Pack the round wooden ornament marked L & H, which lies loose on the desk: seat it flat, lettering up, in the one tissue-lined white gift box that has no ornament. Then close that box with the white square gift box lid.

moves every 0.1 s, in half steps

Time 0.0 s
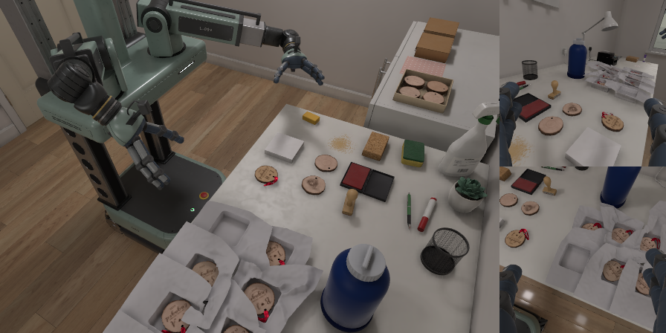C547 R448632385567573487491491401126t500425646i512574647m488574647e399595415 L533654497505507400400495494126t500575645i512426647m488426647e505644558

R500498500t500501500i500499500m500499500 L500498500
R511504501501502502500t500512500i500488500m500488500
R526514504503504505500
R550530518505508511500t500511499i500489499m500489499
R572546539509514518500t500507499i500490499m500490499
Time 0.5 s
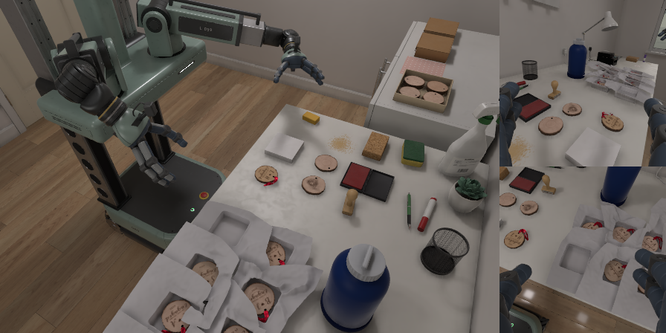C547 R451634386565575487489492401108t500437646i512562647m488562647e402596415 L533654497505507400400495494126t500575645i512426647m488426647e505644559

R589558561511518524500t500506500i500490500m500490500
R597564578511520526500t500506500i500495500m500495500
R599566585512520528500t500506500i500496500m500496500
R599568592513520527500t500499500i500497500m500497500
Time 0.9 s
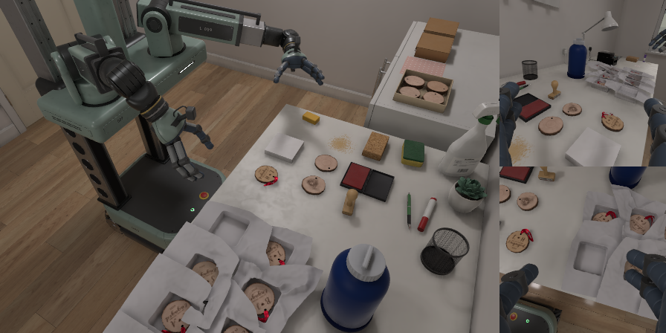C547 R466644396553584485480496402092t500444646i512553647m488553647e419600424 L533654497505507400400495494126t500575645i512426647m488426647e505644558

R595568593513520527500t500508501i500488500m500488500
R593570595513522527500t500502500i500499500m500499500
R589572594513522527500t500509500i500494500m500494500
R589574594513522527500t500499499i500505500m500505500
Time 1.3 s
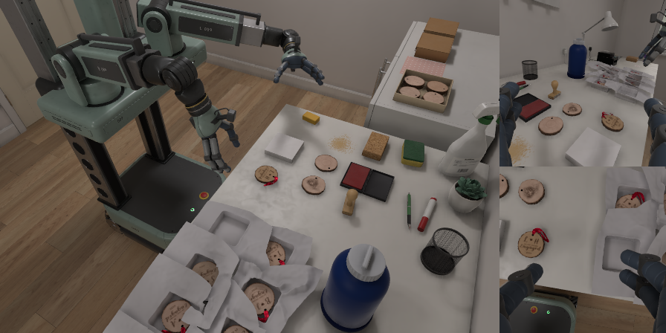C547 R481656411537592487469499405082t500449646i512548647m488548647e439605434 L533654497505507400400495494126t500575645i512426647m488426647e505644558

R585580593513520527500
R585582593513520527500
R580588591513520527500
R577594587513522527500
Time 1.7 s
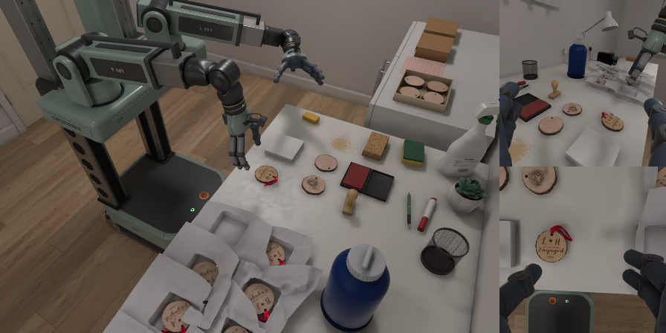C547 R494669426521597490458500409087t500447645i512551647m488551647e459612443 L533654497505507400400495494126t500575645i512426647m488426647e505644558

R567602575513522527500
R556606564513520526500
R541596545512516522500
R524578529508512516500
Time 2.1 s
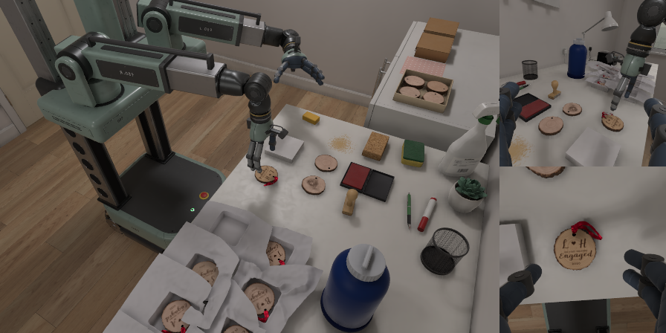C547 R504686438505600496448499415087t500447645i512551647m488551647e477625449 L533654497505507400400495494126t500575645i512426647m488426647e505644558

R512550513507508511500
R503526505
hold
hold
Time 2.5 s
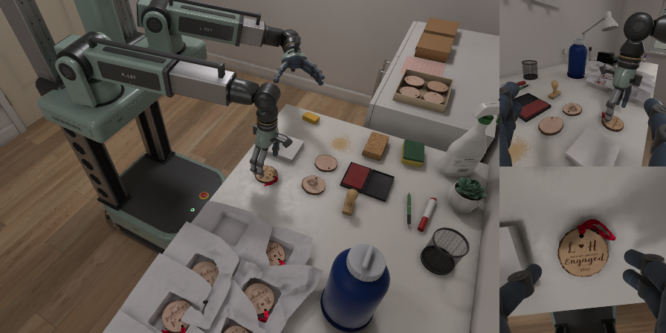C547 R505692440501600498445499416087t500447645i512551647m488551647e481630449 L533654497505507400400495494126t500575645i512426647m488426647e505644558

hold
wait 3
R499496498
hold
hold
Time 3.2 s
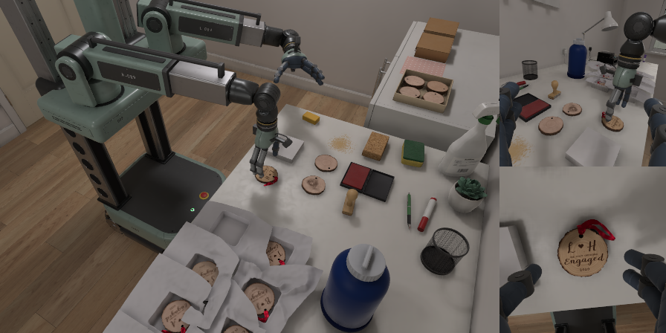C547 R505692439501600499445499416087t500447645i512551647m488551647e481630448 L533654497505507400400495494126t500575645i512426647m488426647e505644558

hold
R498510501
R496524501
R494542500
R494552500
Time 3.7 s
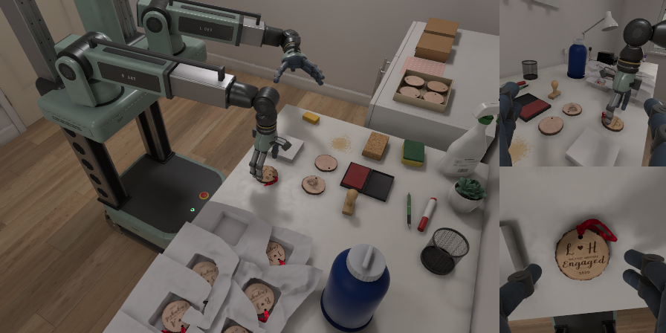C547 R504696439501600499445499416087t500447645i512551647m488551647e480632449 L533654497505507400400495494126t500575645i512426647m488426647e505644558

R496554499498500499500
R498548499
R498538501
R498526501500500500500
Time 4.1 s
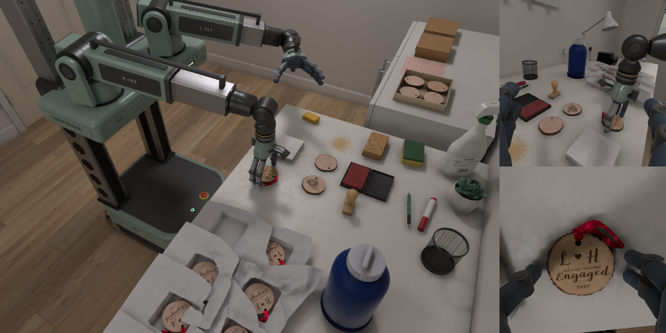C547 R504704439501600498445499416087t500447645i512551647m488551647e480639449 L533654497505507400400495494126t500575645i512426647m488426647e505644558

hold
hold
hold
Rt500509500i500494500m500493500
R500504500t500515500i500488500m500487500
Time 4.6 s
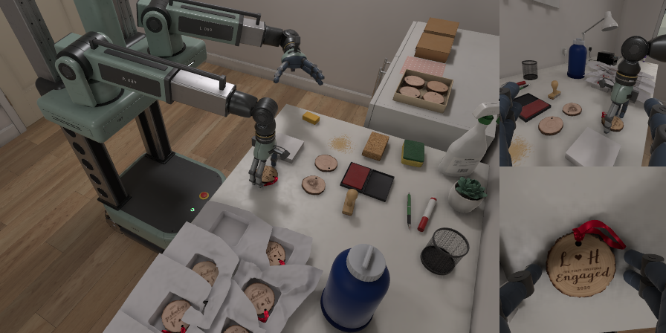C547 R504704439501600498445499416085t500448645i512550647m488551646e480640449 L533654497505507400400495494126t500575645i512426647m488426647e505644558

hold
R499504498t500511500i500488500m500487500
Ri500490500m500489500
Rt500497501i500498500m500499501
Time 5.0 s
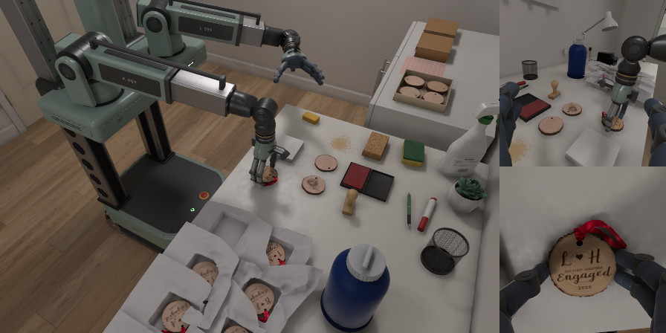C547 R504704439501600498445499416068t500456645i512541647m488540646e480640449 L533654497505507400400495494126t500575645i512426647m488426647e505644558

Rt500502500i500496499m500497500
Rt500507500i500494499m500495500
Rt500509500
Rt500512499i500490499m500490499
Rt500512499
hold
R499498498
R499486498
R500466500500498500500
R500440500500492500500
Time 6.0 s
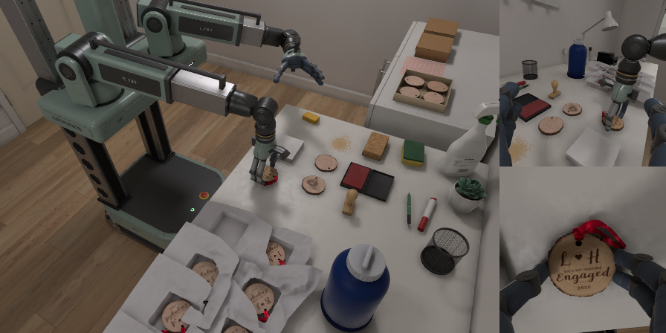C547 R504703439501600498445499416066t500456645i512540646m488539646e480638449 L533654497505507400400495494126t500575645i512426647m488426647e505644558

R494418493500482500500
R488402478500470500500
R475406453500462500500
R462424425500456500500
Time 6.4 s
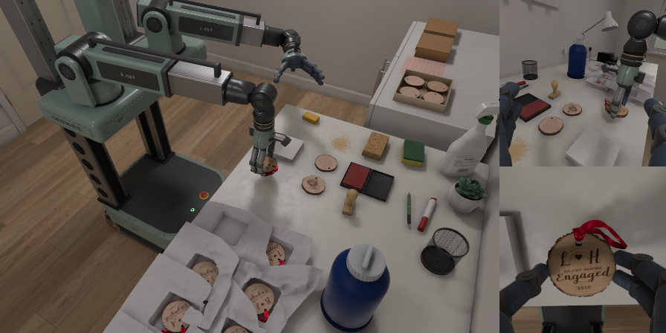C547 R503689437502600498457499410066t500456645i512540646m488539646e478627446 L533654497505507400400495494126t500575645i512426647m488426647e505644558

R449452402500454500500
R442474389500452500500
R438488384501452502500
R438494382498452501500
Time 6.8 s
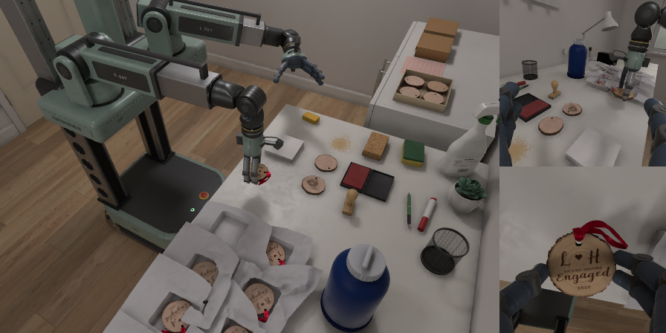C547 R494683420502600499482499402066t500456645i512540646m488539646e471622433 L533654497505507400400495494126t500575645i512426647m488426647e505644558

R440498381498452501500
R440500381498452501500
R440504383500452500500
R441508387500454500500
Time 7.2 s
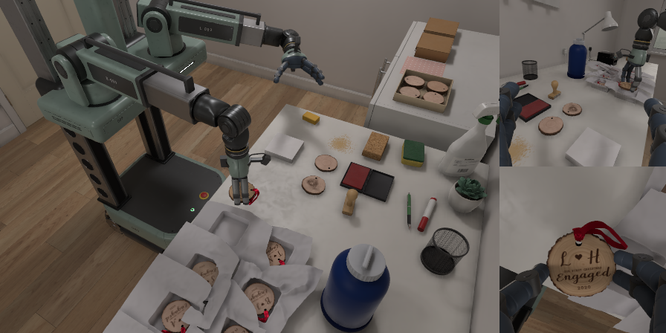C547 R484683401502600499508499400066t500456645i512540646m488539646e463622417 L533654497505507400400495494126t500575645i512426647m488426647e505644558

R447518400500460500500
R458530420498468501500
R471538446498478501500
R484536469
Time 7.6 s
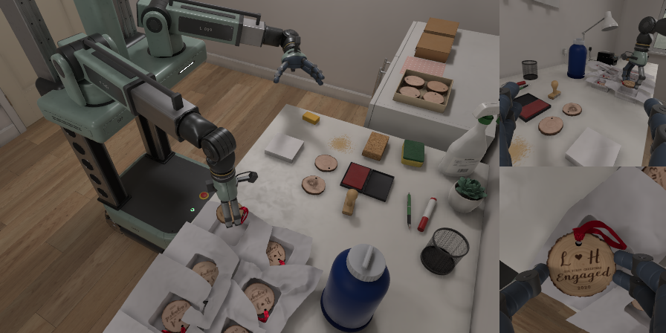C547 R477687387503600499528499404066t500456645i512540646m488539646e457626405 L533654497505507400400495494126t500575645i512426647m488426647e505644558

R492526484
R497514495
hold
hold
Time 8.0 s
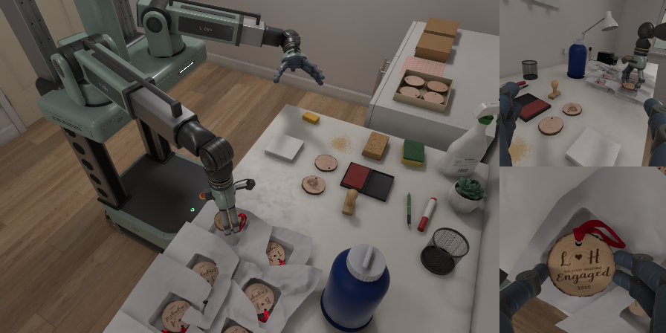C547 R476691385502600499530498405066t500456645i512540646m488539646e456628403 L533654497505507400400495494126t500575645i512426647m488426647e505644558

hold
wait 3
R501498502
hold
hold
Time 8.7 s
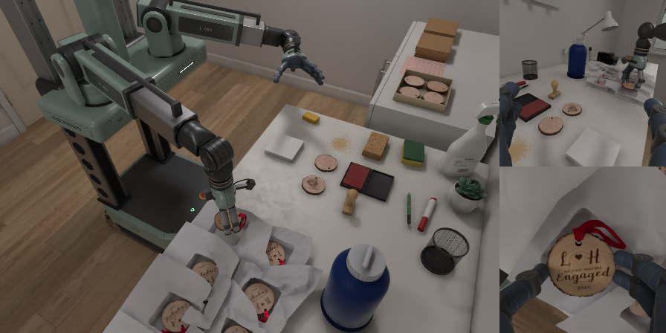C547 R476691385502600499530498405066t500456645i512540646m488539646e456628403 L533654497505507400400495494126t500575645i512426647m488426647e505644558

R500510500501498502500
R501522502
R502536501
R502542501
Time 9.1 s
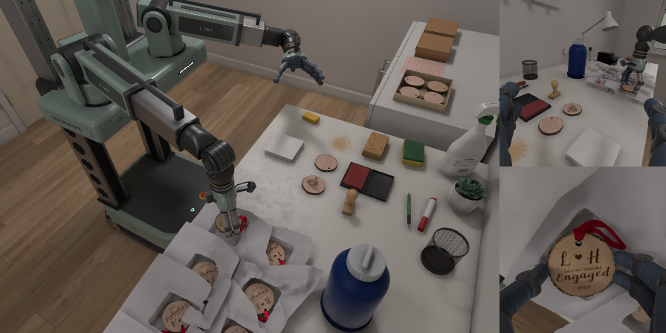C547 R476694385502600499531499405066t500456645i512540646m488539646e457631403 L533654497505507400400495494126t500575645i512426647m488426647e505644558

R500542500
R500540500
R498532501
R498528501i500489499m500489499
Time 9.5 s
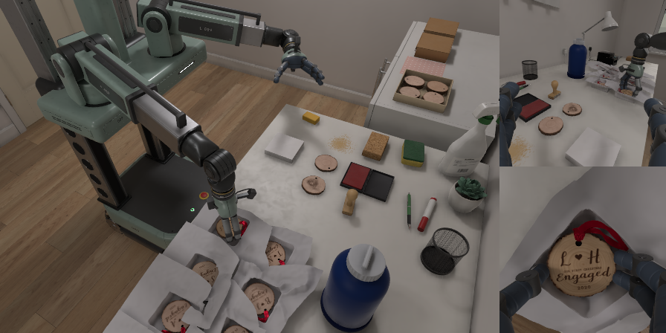C547 R476701386502600499531499405066t500456645i512540646m488539646e457636403 L533654497505507400400495494126t500575645i512426647m488426647e505644558

R500520500
R500514500
R500508500
hold
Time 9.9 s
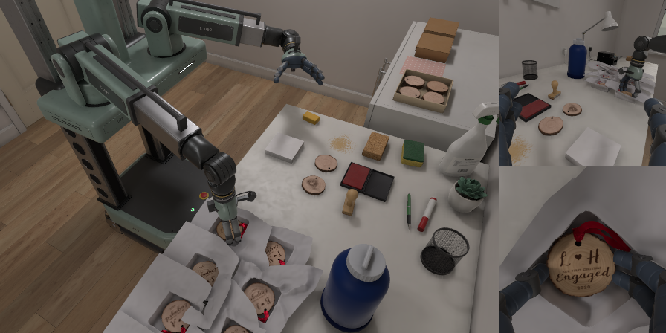C547 R476703385502600499531499405066t500456645i512539646m488538646e457639403 L533654497505507400400495494126t500575645i512426647m488426647e505644558

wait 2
Ri500490499m500490499
R500500500t500507500i500495500m500495500
Rt500502500i500501500m500502500
R500498500t500499500i500504500m500505500
R500494500i500505500m500505500
R500488500m500505500
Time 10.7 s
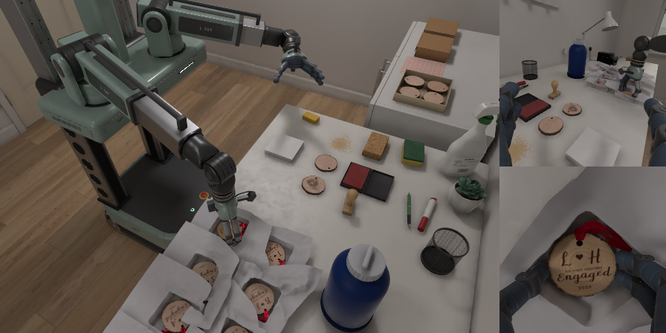C547 R476703385502600499531499405069t500456645i512542647m488542646e457639403 L533654497505507400400495494126t500575645i512426647m488426647e505644558

R500476500i500504500
R500464500
R500450500502500499500i500501500m500501500
R501442498i500499500m500499500
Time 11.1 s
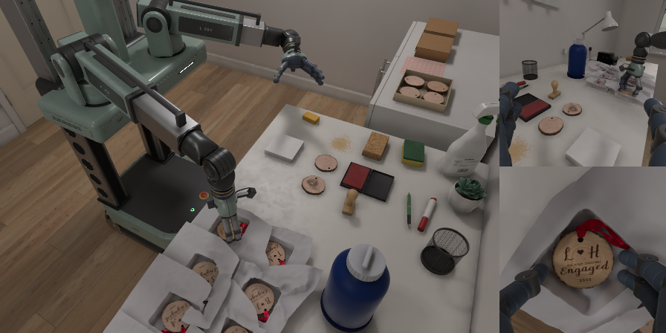C547 R476698385502600499531499405073t500455645i512545647m488545646e457635403 L533654497505507400400495494126t500575645i512426647m488426647e505644558

R499442498
R501450498
R500468500
hold
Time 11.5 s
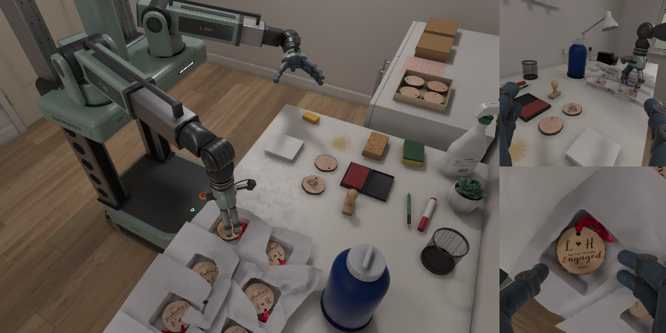C547 R476690385502600500531499405072t500455645i512544647m488544646e457628403 L533654497505507400400495494126t500575645i512426647m488426647e505644558

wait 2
R500498500
hold
R501490504499502498500t500488500i500512500m500512500 L501500502
R505474511498506494500t500475500i500520500m500519500 L503500503
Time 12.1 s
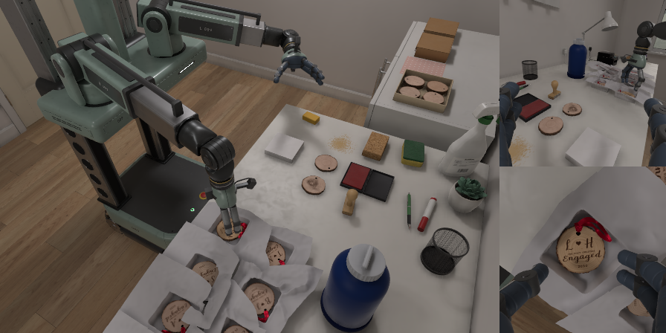C547 R476689385502600500530499405076t500453645i512546647m488546647e457627403 L533654497505507400400495494126t500575645i512426647m488426647e505644558

R515462533497512488500t500477500i500524500m500524500 L505500511
R532458566497518480500 L508498516
R548464597495522474500t500494500 L512498524
R560478619496526468500t500497500 L516498529
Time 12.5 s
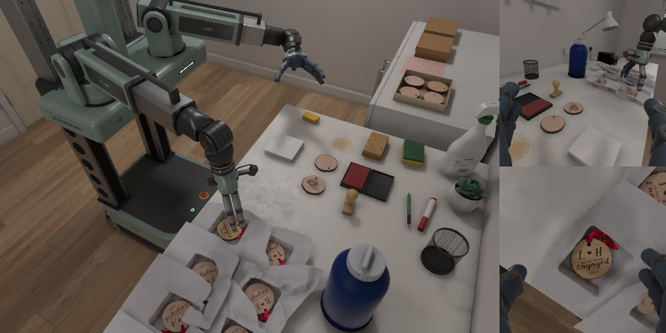C547 R481684394511599498522495403122t500430646i512570647m488569647e455623412 L534654499505507400400495494126t500575645i512426647m488426647e506644560

R565488630495528466500 L518498530
R566496633495528466500 L519498532
R566498633495528466500 L517498533
R566500633495528466500t500501500 L516498529
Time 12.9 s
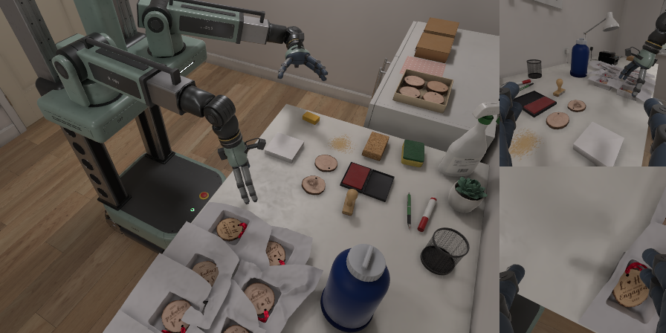C547 R492682414528596491505489401125t500428646i512570647m488570647e454624433 L537654504505507400400495494126t500575645i512426647m488426647e509644564

R566500633497528466500 L512498524
R567500635497528466500 L511498518
R567500635497528466500
R569502635495528466500 L503498505
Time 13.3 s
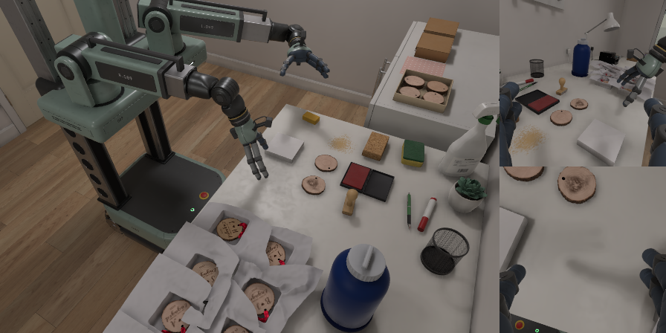C547 R503682436543589483487487402124t500429646i512570647m488570647e454627455 L539654508505507400400495494126t500575645i512426647m488426647e511644567

R569502635495528466500
R569502635495528464500
R565512630495526466500
R561528620497526466500
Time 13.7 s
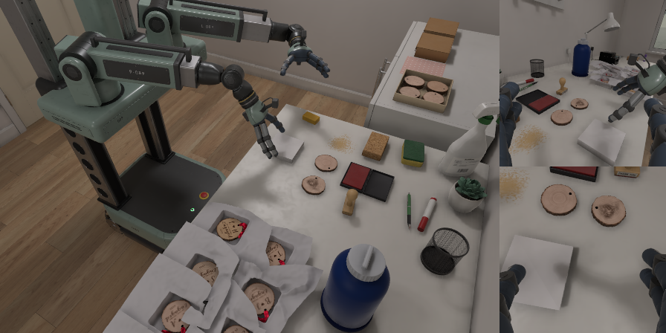C547 R515683457555579472470488405124t500429646i512570647m488570647e456632477 L539654508505507400400495494126t500575645i512426647m488426647e511644567

R548542595497522472500
R531548562498518478500
R515538533500512485500
R506524513
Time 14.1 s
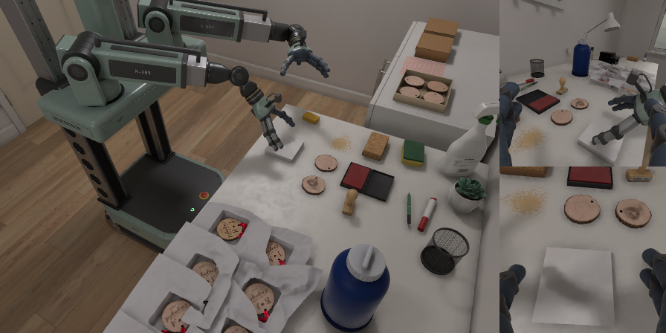C547 R521690469562570465458491410124t500429646i512570647m488570647e459642490 L539654508505507400400495494126t500575645i512426647m488426647e511644567

hold
hold
hold
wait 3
R499498496 L499498498
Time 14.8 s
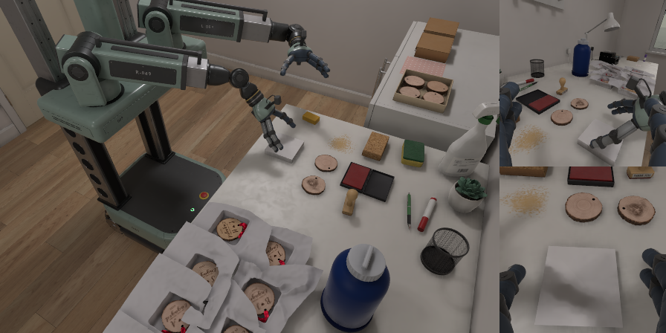C547 R521691470562570464457492410124t500429646i512570647m488570647e459643491 L539654508505507400400495494126t500575645i512426647m488426647e511644567

hold
hold
hold
hold
R499514498
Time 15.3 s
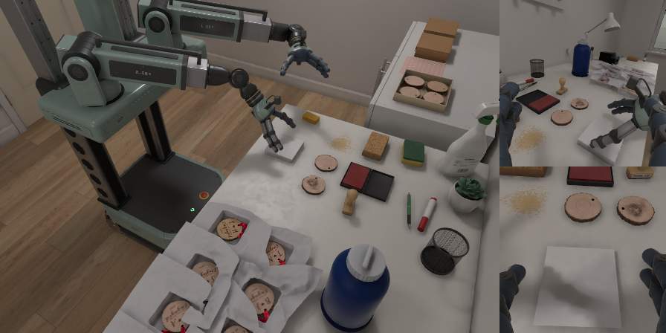C547 R521691470562570464457492410124t500429646i512570647m488570647e459643490 L539654508505507400400495494126t500575645i512426647m488426647e511644567

R500532500
R500550500498500499500
R500558500
R498552501
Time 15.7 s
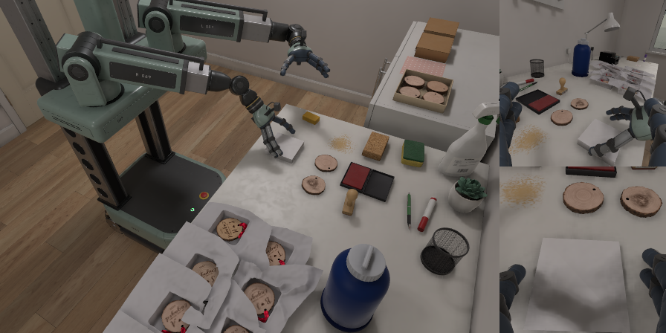C547 R521699470563569464457492410124t500429646i512570647m488570647e459649491 L539654508505507400400495494126t500575645i512426647m488426647e511644567

R500540500500502500500
R500524500
hold
hold
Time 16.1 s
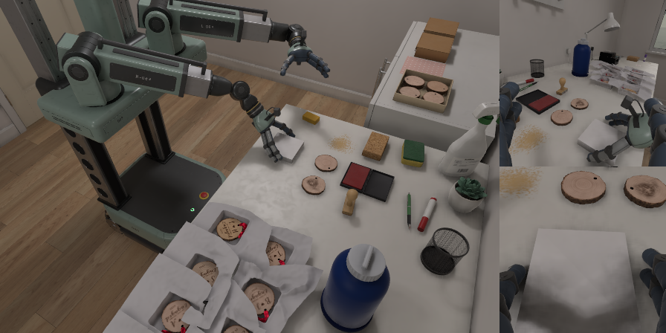C547 R521703470562569463456492410124t500429646i512570647m488570647e460653491 L539654508505507400400495494126t500575645i512426647m488426647e511644567

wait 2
Rt500512500i500488500m500488500
hold
Ri500489500m500488500
Rt500506500i500497500m500496500
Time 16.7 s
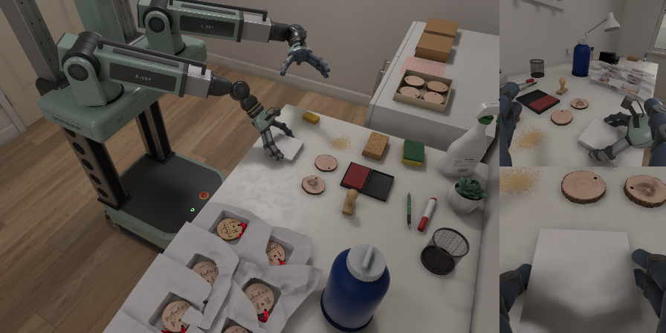C547 R521703470562569463456492410102t500440646i512558647m488559647e460653491 L539654508505507400400495494126t500575645i512426647m488426647e511644567

Rt500495500i500496500m500501500
Rt500500502m500495501
Rt500507502i500491501m500489501
Rt500519501i500486500m500482500
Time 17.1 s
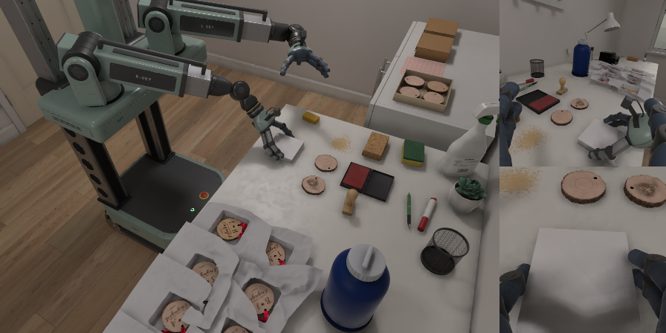C547 R521703470562569463456492410100t500438647i512554647m488557647e460653491 L539654508505507400400495494126t500575645i512426647m488426647e511644567

Rm500484500
Rt500518500i500489500m500482500
Rm500482500
Rt500514501i500491500m500485501
Rt500511501i500493500m500487501
Rt500508501i500496500m500489501
Rt500505501i500498500m500491501
Rt500504501i500499500m500493501
Rt500503500i500501500m500493500
Rt500503500m500494500
R499496498m500493500
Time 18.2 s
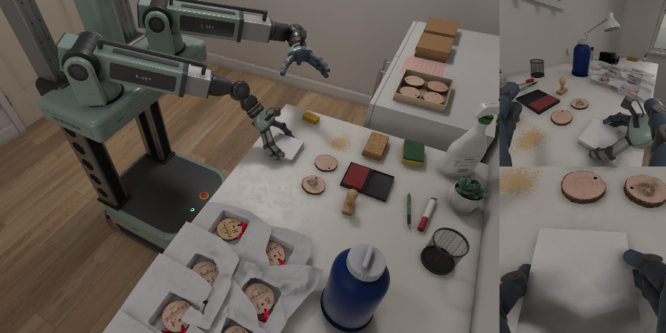C547 R521703470562569463456492410097t500439646i512550647m488557646e460653491 L539654508505507400400495494126t500575645i512426647m488426647e511644567

R499484498
R499466498
R498440499
R496418491502500499500
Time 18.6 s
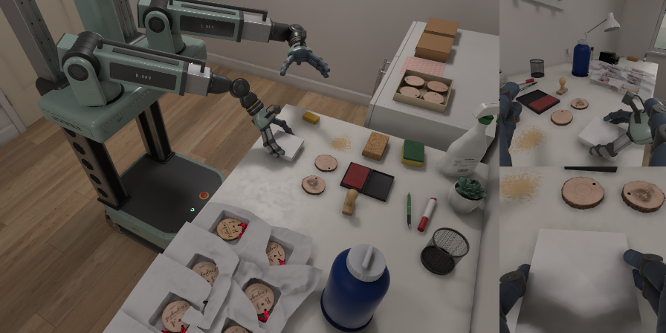C547 R521699470562569463456492410097t500439645i512551647m488556646e459650491 L539654508505507400400495494126t500575645i512426647m488426647e511644567

R488406464502498499500i500501500m500494501
R477410429504498501500
R466432395504498501500
R459458374504498501500t500505501m500493501
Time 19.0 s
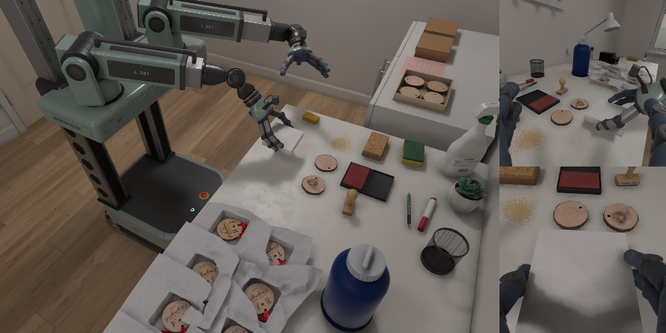C547 R518685461562570465457493410097t500439645i512551647m488557646e456638483 L539654508505507400400495494126t500575645i512426647m488426647e511644567

R452480364504498499500i500500499m500492501
R449492360504500499500t500506501i500499500m500491501
R445498362504500499500t500507501i500496500m500490501
R443498362504500501500i500497500
